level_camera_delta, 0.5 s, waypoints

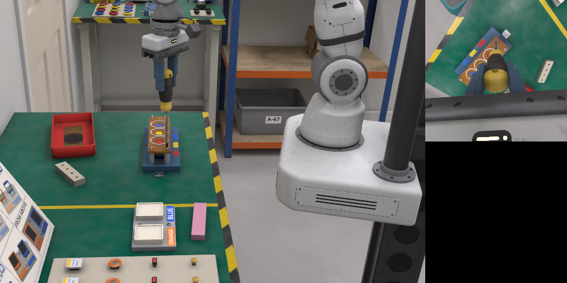R -92 462 1210, 0 100 0, -61 0 -80, 31. Base. Camera 691, 2 45 89, 100 -4 0

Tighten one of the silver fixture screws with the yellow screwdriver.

R503503501499634501469 B500500500
